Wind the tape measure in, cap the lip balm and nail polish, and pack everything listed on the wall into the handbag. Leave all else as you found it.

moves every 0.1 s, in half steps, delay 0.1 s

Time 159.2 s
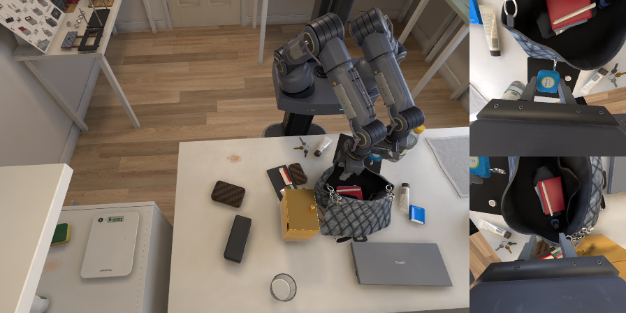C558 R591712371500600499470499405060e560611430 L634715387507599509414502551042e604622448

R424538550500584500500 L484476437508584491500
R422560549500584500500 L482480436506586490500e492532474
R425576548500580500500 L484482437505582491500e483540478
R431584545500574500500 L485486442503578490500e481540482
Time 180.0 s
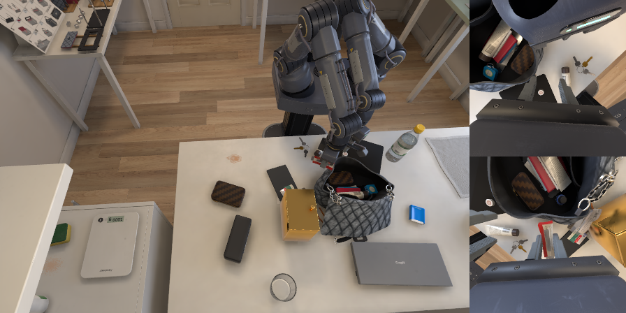C558 R589716380500600500467500406020e559608434 L601722406485598485431500572046e593620477

R607498501500428500500 L475576573494472506500
R583498501500444500500 L482566557495478504500
R554498500500464500500 L489542538496486502500
R528498500498482499500 L494520522
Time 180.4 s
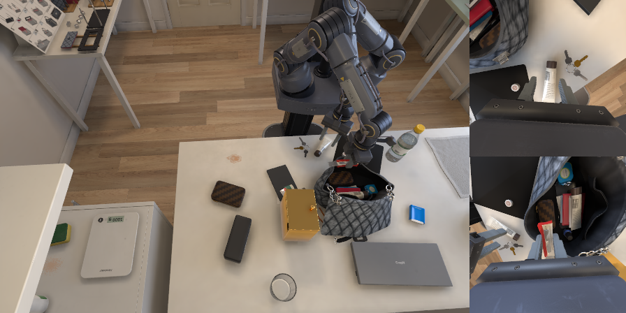C558 R607715380499600500508500400020e566612430 L597735419485597479420500560046e589624484

L498506511499498502500
hold
hold
L500498500
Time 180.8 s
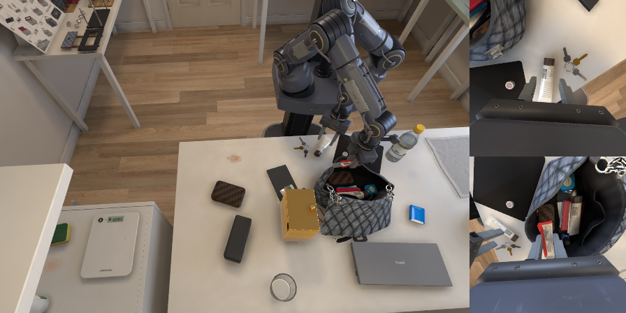C558 R608715380500600499511499401020e566612430 L596736420485596479419500559046e589624484

hold
R501514503 L502510504
R502540501 L507528511500502500500e488520488
R501566503 L509542512e481530482
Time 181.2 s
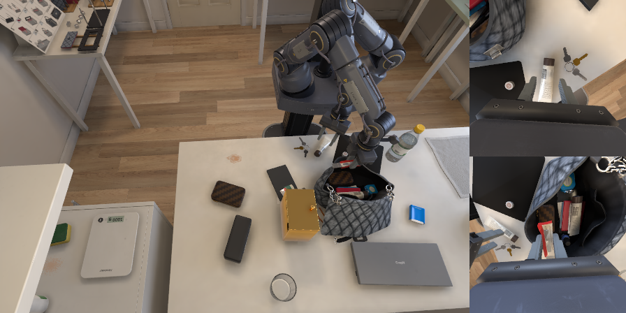C558 R608719380500600499511499401020e567614428 L597739420484596479420500559046e588625483

R500580504 L504546509e480534479
R499582509 L501542505e480534479
R499576513500500500500 L502534504e484530484
R501566514 L501522503500500500497e490520489
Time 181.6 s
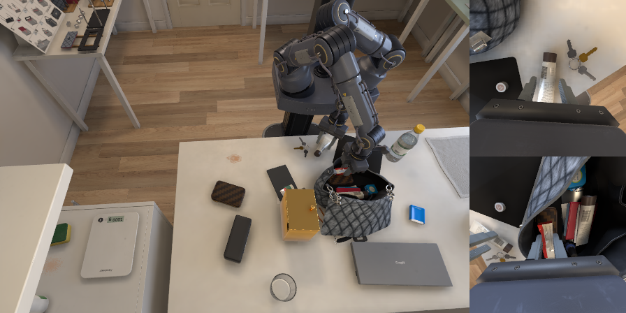C558 R608736381500600499511500401020e572621422 L598748421484597479420500560046e584632480

R501554510 Le497510493
R501536503500500500512 L502502501
R500514500
hold
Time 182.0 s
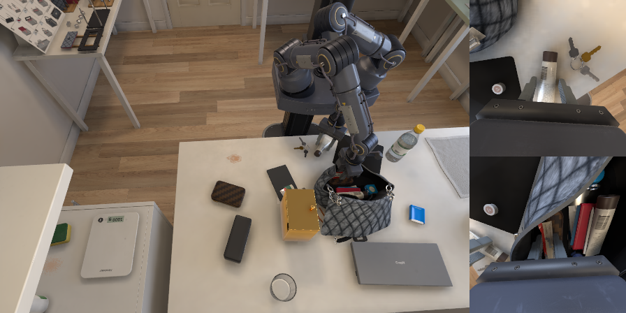C558 R608744382499600500511500401020e574626419 L598749421485597479420500560043e583633479

R501500503 L499498502500500500497
hold
L501498503500500500497
hold
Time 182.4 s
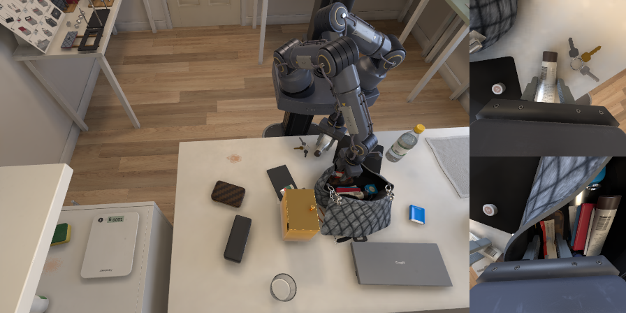C558 R608744382499600500511500401032e574626419 L598749421485597479420500560037e583633479

L502500501500500500497
hold
L500498500500500500497
hold
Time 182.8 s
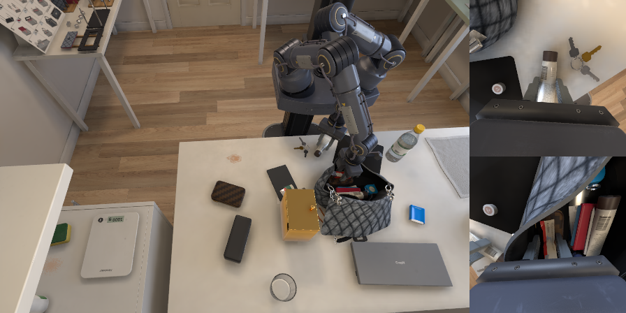C558 R608744382500600500511500401032e574626419 L598749421485597479420500560032e583633479

L501498503500500500497
L501500503
L501500503500500500497
hold
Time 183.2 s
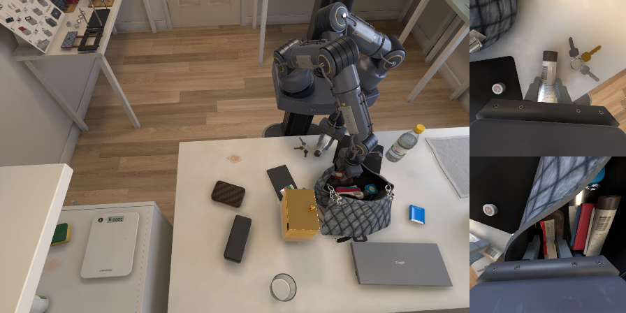C558 R608744382500600500511500401032e574626419 L598749421485597480420500560030e583633479

hold
hold
hold
R501472503
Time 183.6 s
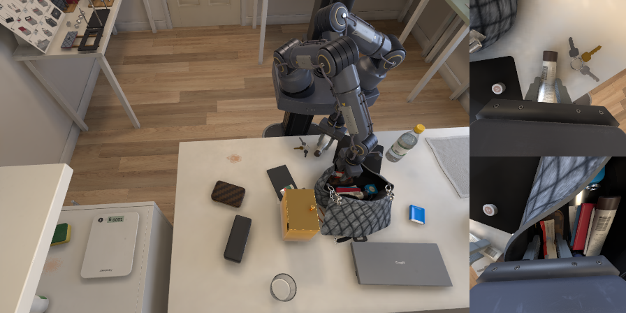C558 R608744382500600500511500401032e574626419 L598749421485597480420500560030e583633479

R499442502 L502494501
R500410500 L500474500e511480509
R494396499500506500529 L501448498500502500500e524460519
R468398490499524497500 L503420490498506499500e536442526
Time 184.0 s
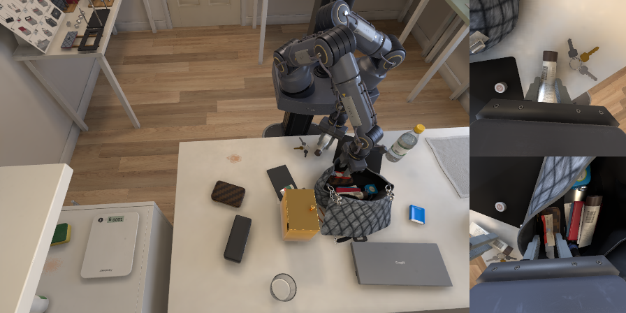C558 R607728382500600500509500400032e569617426 L598744421485597480420500560030e586629481

R435416480499544495500 L506402474497514498500e541438525
R405452469500562493500 L512400449495524497500e539450505
R390486465500570493500 L519412430494534494500
R385506462498576492500 L522422413492540493500
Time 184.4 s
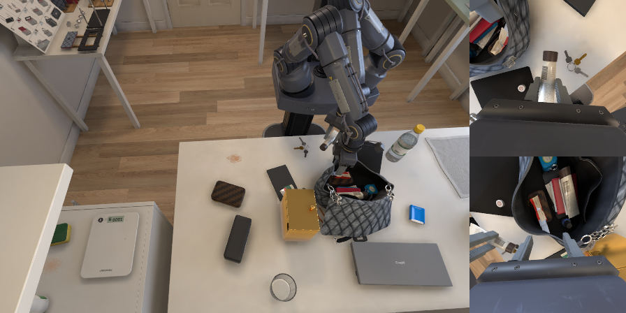C558 R590717376504600498469499405061e557610431 L600725411483596479431504572030e594618482

R385516462495576492500 L524432405491544492500
R387528463494574494500 L526452397488550493500
R389540464494574494500 L528470391487554495500
R399548466494568494500 L528484391487552495500
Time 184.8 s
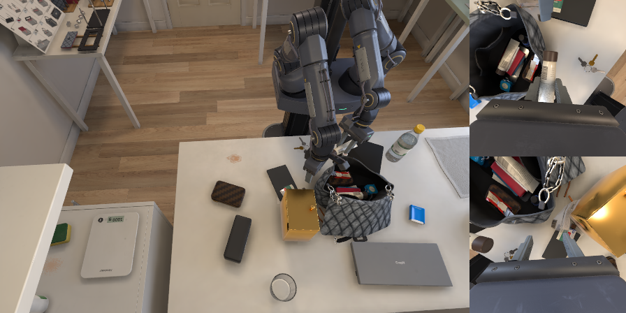C558 R566722368506599492424499434061e549611430 L605714390481596478460512591030e601615466

R411550470493558496500 L527490400486550496500
R446548484497536498500 L520494423489538498500
R477544496498516499500 L515494448494526499500
R497528501 L509496473496514500500
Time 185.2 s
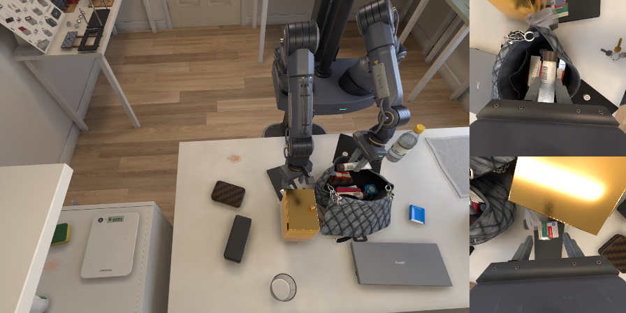C558 R553733364506599487409500459061e546617425 L609713372477595478488519597030e608617451

hold
hold
hold
hold
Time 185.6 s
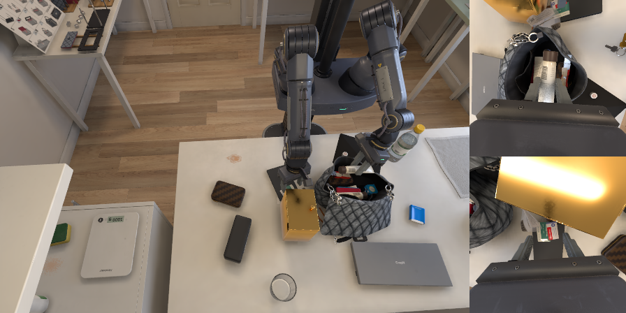C558 R553734364506599487409500459061e546618424 L609713371476594478490520597030e609617450

hold
R502498501
hold
hold
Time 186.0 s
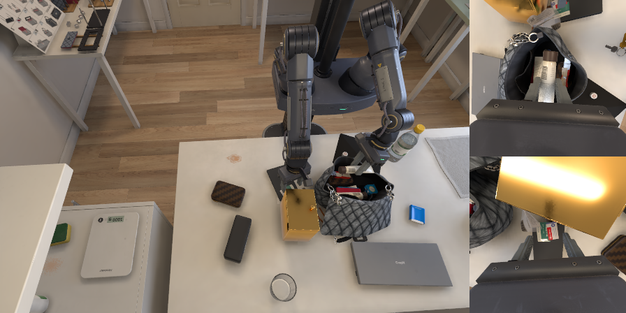C558 R553734364506599487409500459061e546618424 L609713371476594478490520597030e608617450

R502498501
hold
hold
hold
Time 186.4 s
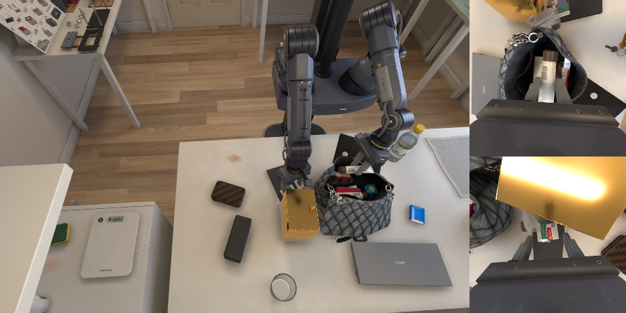C558 R553734364506599487409500459061e546618424 L609713371476594478490520597030e608617450

hold
hold
hold
hold
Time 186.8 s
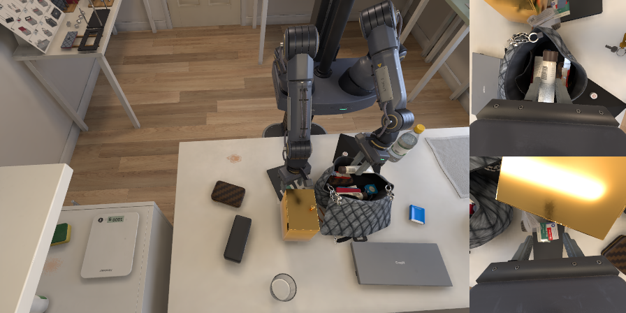C558 R553734364506599487409500459061e546618424 L609713371476594478490520597030e608617450

hold
hold
hold
hold
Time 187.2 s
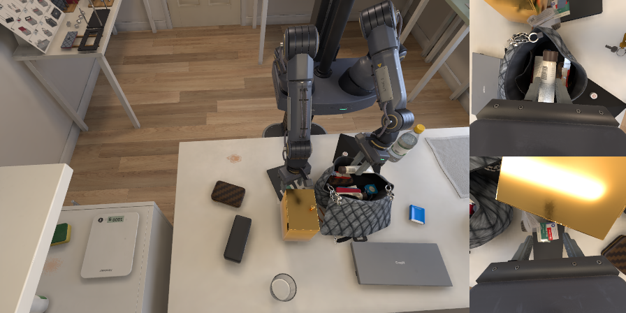C558 R553734364506599487409500459061e546618424 L609713371476594478490520597030e608617450

hold
hold
hold
hold
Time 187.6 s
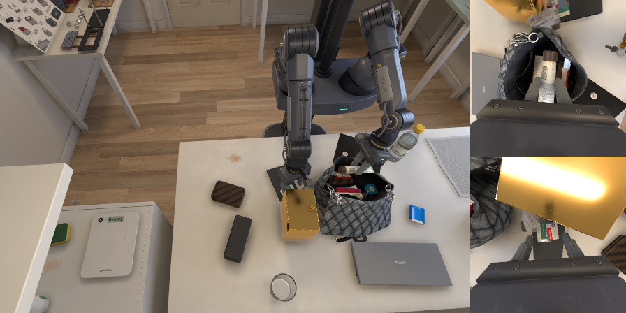C558 R553734364506599487409500459061e546618424 L609713371476594478490520597030e608617450

hold
hold
hold
hold
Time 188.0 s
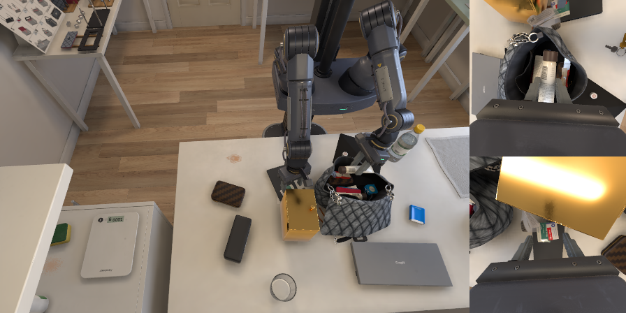C558 R553734364506599487409500459061e546618424 L609713371476594478490520597030e608617450

hold
hold
hold
hold
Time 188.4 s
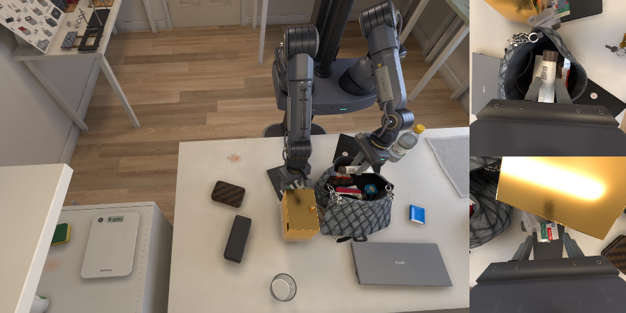C558 R553734364506599487409500459061e546618424 L609713371476594478490520597030e608617450

hold
hold
hold
hold
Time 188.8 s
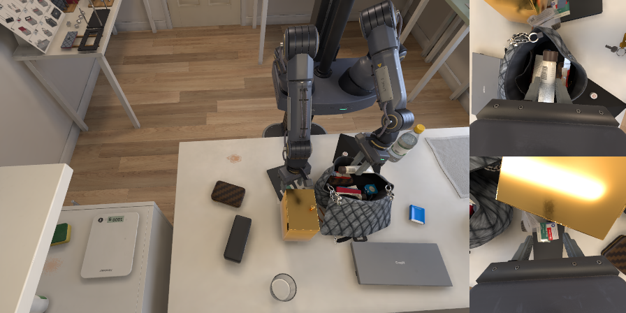C558 R553734364506599487409500459061e546618424 L609713371476594478490520597030e608617450

hold
hold
hold
hold
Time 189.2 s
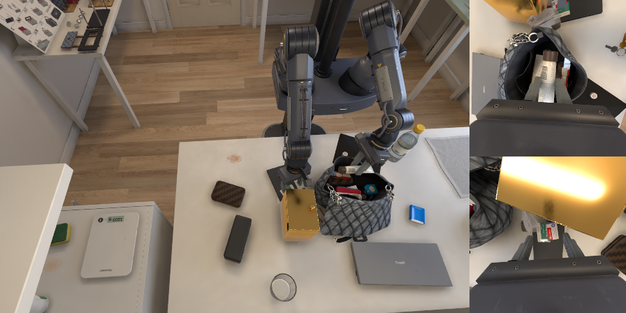C558 R553734364506599487409500459061e546618424 L609713371476594478490520597030e608617450

hold
hold
hold
hold
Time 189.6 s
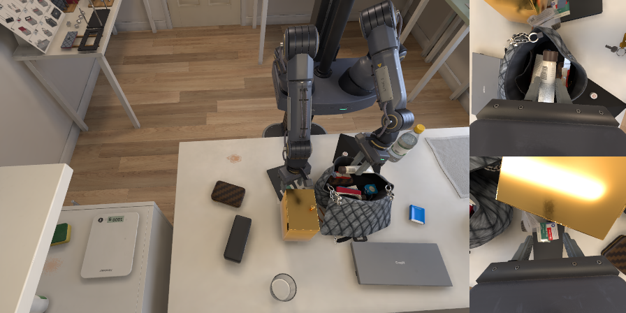C558 R553734364506599487409500459061e546618424 L609713371476594478490520597030e608617450

hold
hold
hold
hold
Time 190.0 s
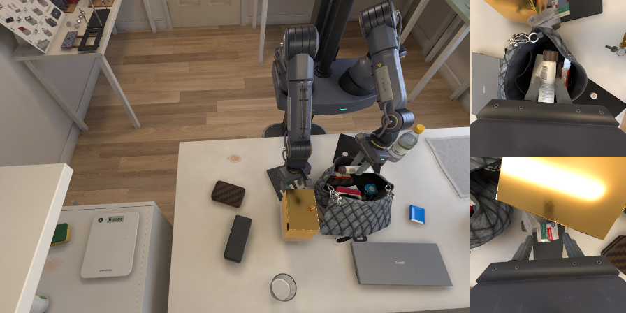C558 R553734364506599487409500459061e546618424 L609713371476594478490520597030e608617450

hold
hold
hold
hold
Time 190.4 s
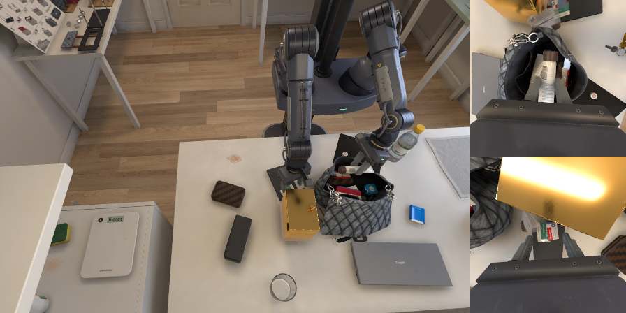C558 R553734364506599487409500459061e546618424 L609713371476594478490520597030e608617450

hold
R500520504 L501522503
R500540507 L501548503
R500552507502502501500 L502570501
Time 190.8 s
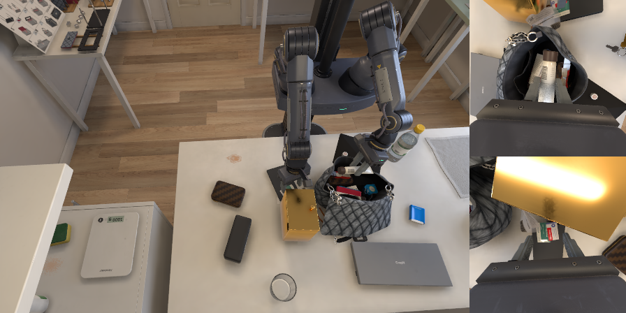C558 R553739364506599487409500459061e546620422 L609718372476594478490520597030e608619448

R501546505 L502574501
R501538505 L504570512
R500530504498500499506 L507562520
R501520503 L506550517
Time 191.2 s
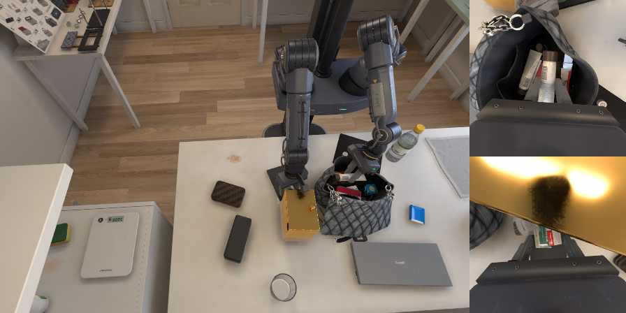C558 R553747365506599487408500460061e546625418 L609733373476594478490520597030e608624442

R502510501499500502497 L504538509500500500509
R502502501 L502522504
hold
R501502503500500500497
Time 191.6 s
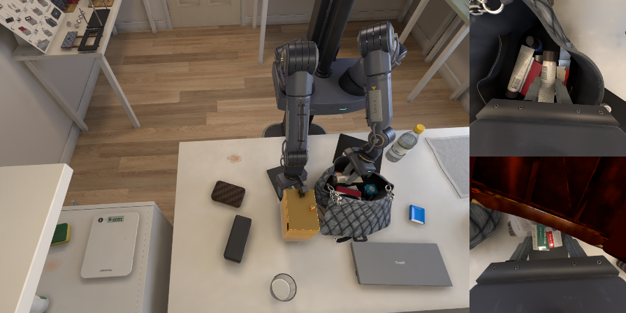C558 R553748365505599487408500460067e546626417 L610739374476595478490520597036e608626439

hold
R499502502500500500497
hold
R501502503499500502497
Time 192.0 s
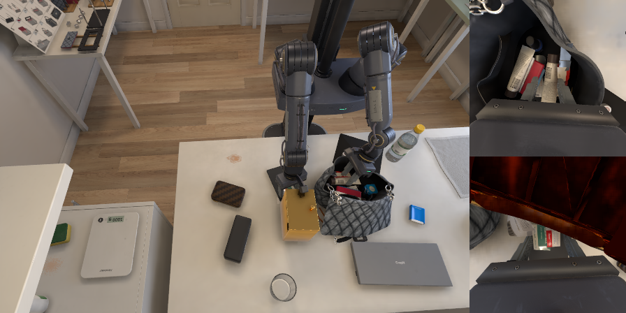C558 R553749365506599487408500460064e546626417 L610738374476595478490520597039e608626439

hold
hold
R499502502500500500497
R501502503502500501497
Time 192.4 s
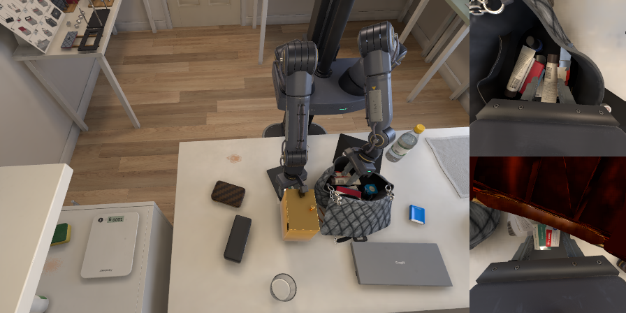C558 R553749365506599487408500460061e546626417 L610738374476595478490520597039e608626439

hold
R501502503499500502497
R501502503499500502497
hold
